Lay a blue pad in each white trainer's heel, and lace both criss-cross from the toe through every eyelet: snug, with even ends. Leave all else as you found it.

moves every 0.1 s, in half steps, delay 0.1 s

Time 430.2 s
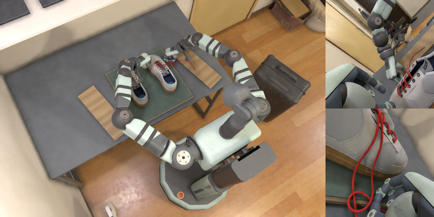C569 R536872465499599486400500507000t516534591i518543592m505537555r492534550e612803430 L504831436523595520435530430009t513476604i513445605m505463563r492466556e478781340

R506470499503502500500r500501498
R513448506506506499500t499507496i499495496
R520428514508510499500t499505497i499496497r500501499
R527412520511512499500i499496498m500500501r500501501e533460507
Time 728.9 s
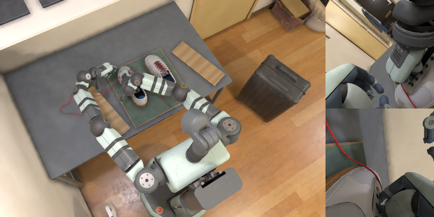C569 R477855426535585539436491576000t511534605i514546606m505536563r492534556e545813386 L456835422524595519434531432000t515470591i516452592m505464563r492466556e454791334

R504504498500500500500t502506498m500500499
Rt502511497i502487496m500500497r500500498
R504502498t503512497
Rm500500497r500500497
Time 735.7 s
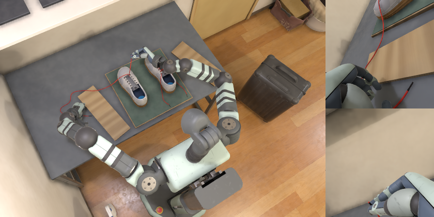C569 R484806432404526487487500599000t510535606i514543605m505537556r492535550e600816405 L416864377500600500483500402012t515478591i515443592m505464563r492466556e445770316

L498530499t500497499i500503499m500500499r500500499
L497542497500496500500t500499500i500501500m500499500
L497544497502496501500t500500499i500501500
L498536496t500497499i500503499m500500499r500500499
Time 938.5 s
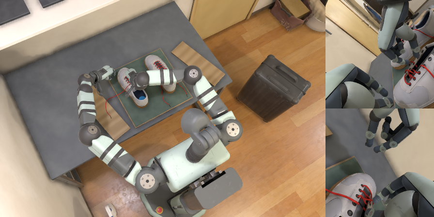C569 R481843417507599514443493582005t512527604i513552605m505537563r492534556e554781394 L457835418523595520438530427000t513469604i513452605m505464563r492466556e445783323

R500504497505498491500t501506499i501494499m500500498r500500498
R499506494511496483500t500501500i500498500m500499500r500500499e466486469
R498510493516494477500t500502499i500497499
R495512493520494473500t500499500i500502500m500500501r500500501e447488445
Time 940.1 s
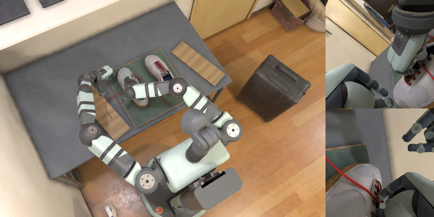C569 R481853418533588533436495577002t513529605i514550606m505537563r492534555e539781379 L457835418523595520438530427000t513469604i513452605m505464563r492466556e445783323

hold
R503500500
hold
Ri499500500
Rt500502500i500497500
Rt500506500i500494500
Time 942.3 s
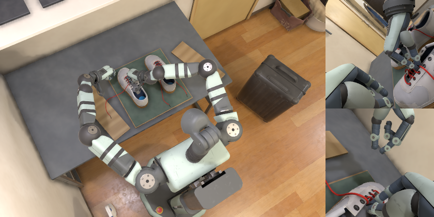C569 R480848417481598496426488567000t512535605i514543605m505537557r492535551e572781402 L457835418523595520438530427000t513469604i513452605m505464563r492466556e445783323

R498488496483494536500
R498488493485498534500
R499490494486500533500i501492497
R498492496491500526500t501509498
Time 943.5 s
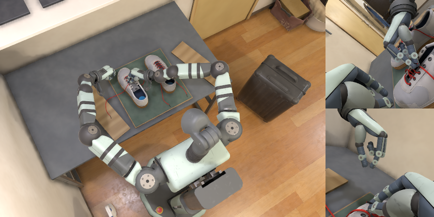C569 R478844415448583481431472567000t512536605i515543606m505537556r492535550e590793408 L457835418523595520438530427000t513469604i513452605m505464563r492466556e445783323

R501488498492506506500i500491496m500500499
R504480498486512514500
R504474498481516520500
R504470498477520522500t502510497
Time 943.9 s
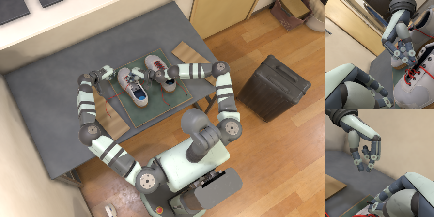C569 R478842415441578478437473573000t511536605i514543605m505537556r492535549e591794408 L457835418523595520438530427000t513469604i513452605m505464563r492466556e445783323

R504468498475520524500r500501499e519524502
R504464498475520524500i502490497m500500499e519524502
R506460499475520524500
R506450499477520525500
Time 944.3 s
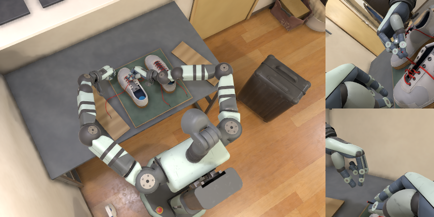C569 R478834415426563476453478585000t511536605i514543605m505537555r492536549e596798408 L457835418523595520438530427000t513469604i513452605m505464563r492466556e445783323

R507440501478520523500t502510497
R509418502481518520500i501490496
R510398503483514517500
R512388505484512516500e508464499
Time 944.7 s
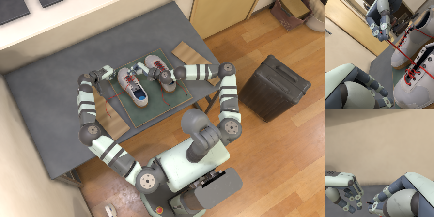C569 R479820416414546478468485594000t511536605i515542605m505537555r492536548e599797408 L457835418523595520438530427000t513469605i513452605m505464563r492466556e445783323

R512386505484512513500
R512386507484512513500
R512386507486512514500
R512390505486512514500
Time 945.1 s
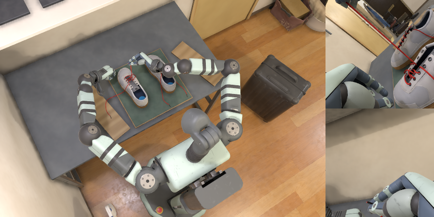C569 R482796418408535481477493597000t511536605i515542605m505537555r492536548e601787407 L457835418523595520438530427000t513469604i513452605m505464563r492466556e445783323

R512392505487512513500e492458491
R509410502490508510500
R506432499495506506500
R503452500
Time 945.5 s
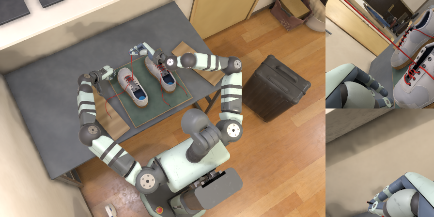C569 R483776419405526485484500599000t511536605i515542605m505537555r492536548e600778405 L457835418523595520438530427000t513469604i513452605m505464563r492466556e445783323

R501466498
R501482498
R503492497500500500500
hold
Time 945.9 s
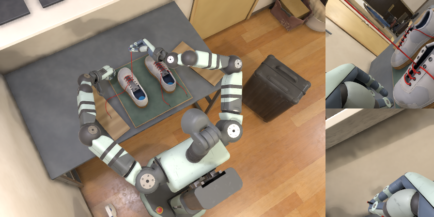C569 R483770419404526486485500599000t511536605i515542605m505537555r492536548e599774404 L457835418523595520438530427000t513469604i513452605m505464563r492466556e445783323

R503496497
hold
hold
hold
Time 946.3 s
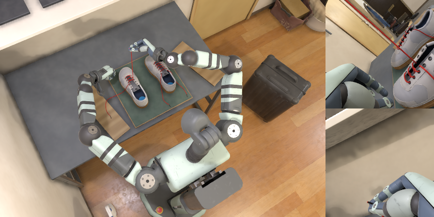C569 R483770419404526486485500599000t511536605i515542605m505537555r492536548e599774404 L457835418523595520438530427000t513469604i513452605m505464563r492466556e445783323

hold
R501502498
R501506498
R503508497
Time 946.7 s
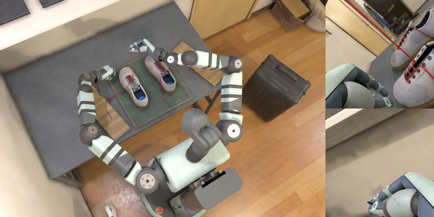C569 R483771419404526486485500599000t511536605i515542605m505537555r492536548e599774404 L457834418523595520438530427000t513469604i513452605m505464563r492466556e445783323

R503508497
hold
hold
hold
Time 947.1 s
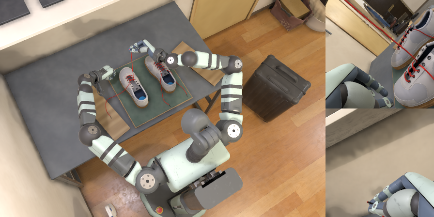C569 R483772419404525486485500599000t511536605i515542605m505537555r492536548e599775404 L457834418523595520438530427000t513469604i513452605m505464563r492466556e445783323

hold
hold
hold
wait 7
L518500491499502504500
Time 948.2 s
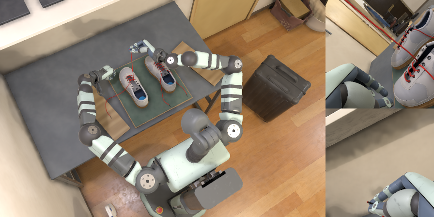C569 R483772419404526486485500599000t511536605i515542605m505537555r492536548e599775404 L457835418523595520438530427000t513469605i513452605m505464563r492466556e445783323

L534502484495504509500
L559502473490506512500
L576506467486506517500e510466500
L586508465485508518500
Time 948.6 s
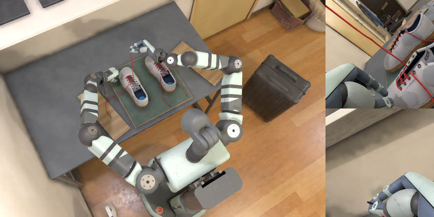C569 R483772419404526486485500599000t511536605i515542605m505537555r492536548e599775404 L465836414517597515434522428000t513469605i513452605m505464563r492466556e445779322

L579512467486508517500
L553520476490506512500
L525526489
L504530498499500502500
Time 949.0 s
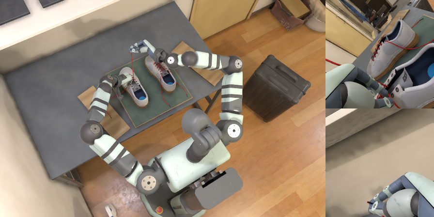C569 R484772419404525486485500599000t511536605i515542605m505537555r492536548e599775404 L478839409506600506429509430000t513469604i513452605m505464563r492466556e448772322

L499526502
L495516506
L494510511
L493506512
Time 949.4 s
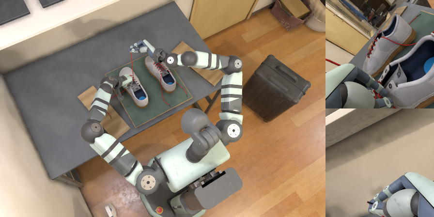C569 R483772419404526486485500599000t511536605i515542605m505537555r492536548e599775404 L478844410506600506430509430000t513469604i513452605m505464563r492466556e448775324

L493504512
L494500508
L495496503
L494478495
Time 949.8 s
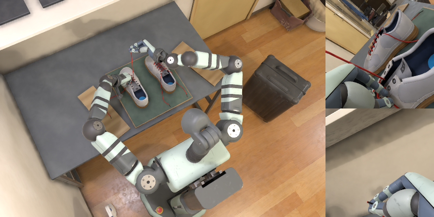C569 R483772419404526486485500599000t511536605i515542605m505537555r492536548e599775404 L476845412506600506430509430000t513469604i513452605m505464563r492466556e450776326

L492460488
L490456487
L492462488
L495478493
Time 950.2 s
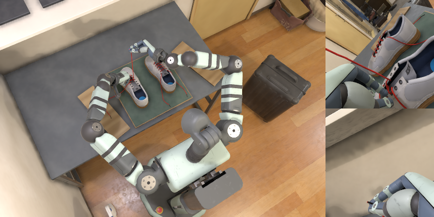C569 R483772419404526486485500599000t511536605i515542605m505537555r492536548e599775404 L475838411506600506430509430000t513469604i513452605m505464563r492466556e449773324

L500490497
hold
hold
L498496496501498496500t500502500i500498500
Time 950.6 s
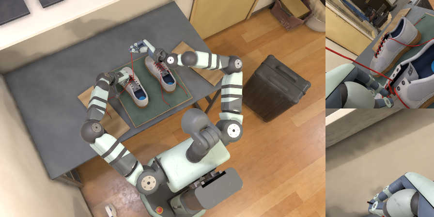C569 R483772419404526486485500599000t511536605i515542605m505537555r492536548e599775404 L474836410506600506430509430000t513469604i513452605m505464563r492466556e449771323

L495490493502494491500t500505500i500495500
L490484490502488481500t500506500i500494500
L487476487503482474500i499495500
L483474483504478470500
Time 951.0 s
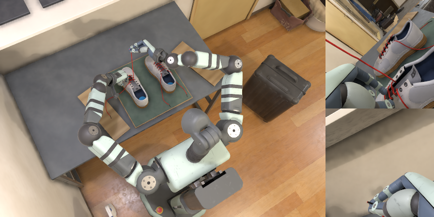C569 R484772419404526486485500599000t511536605i515542605m505537555r492536548e599775404 L473834410513599507433514427005t513473604i513448605m505464563r492466556e447773320

L483472483503478468500
L484472482504478467500
L486472483504480467500e471536460
L484472484504478467500e472538459
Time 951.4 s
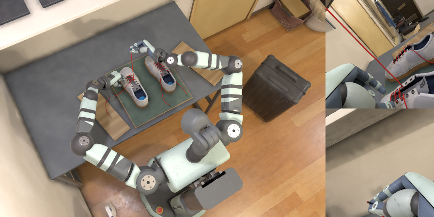C569 R483772419404526486485500599000t511536605i515542605m505537555r492536548e599775404 L470828406535593514453530417008t513475604i513446605m505464563r492466556e440777311

L484474484503478468500e476534460
L486472483504478470500
L487472484504478467500
L489472485504480467500
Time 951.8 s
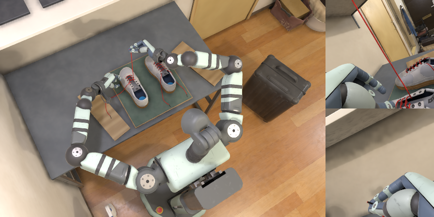C569 R483772419404526486485500599000t511536605i515542605m505537555r492536548e599775404 L467822404553582523474541412008t513475604i513446605m505464563r492466556e434784302

L490474487504480467500
L492472488506478468500
L493472489503478468500
L495472491503478468500
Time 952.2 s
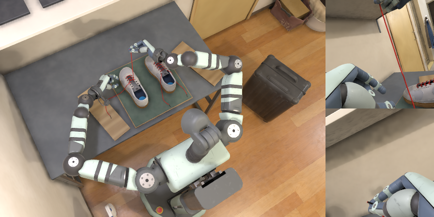C569 R483772419404526486485500599000t511536605i515542605m505537555r492536548e599775404 L465816402566567533498546411008t513475604i513446605m505464563r492466556e431790294

L498472493504478467500
L502472494506478468500
L504472495504480470500
L505472497503480468500
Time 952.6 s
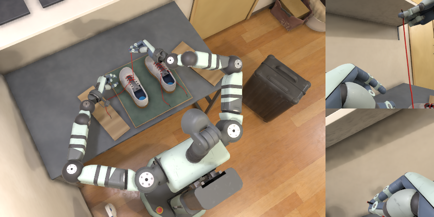C569 R483772419404526486485500599000t511536605i515542605m505537555r492536548e599775404 L464810401574550546522546414008t513475604i513446605m505464563r492466556e430794287

L508472499504478467500
L510470503506478468500
L513472503506478468500
L516470506503478468500
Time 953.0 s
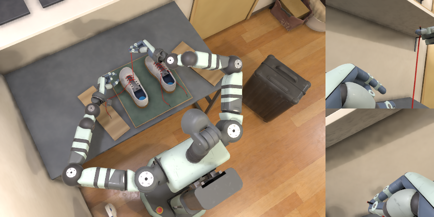C569 R483772419404526486485500599000t511536605i515542605m505537555r492536548e599775404 L466803402575531558545540420008t513475604i513446605m505464563r492466556e430796284

L519470508503478468500e501512511
L522468511504478470500e502514517
L524472512504478470500
L524468512504478470500
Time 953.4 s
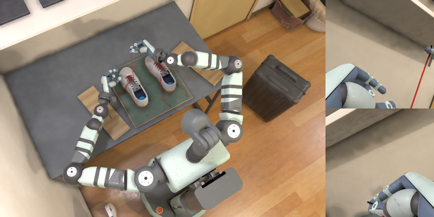C569 R483772419404526486485500599000t511536605i515542605m505537555r492536548e599775404 L469797404570513570565528429008t513475604i513446605m505464563r492466556e430798285

L524470512503478468500
L524468512504478467500
L525470513506480468500
L528470516504480470500
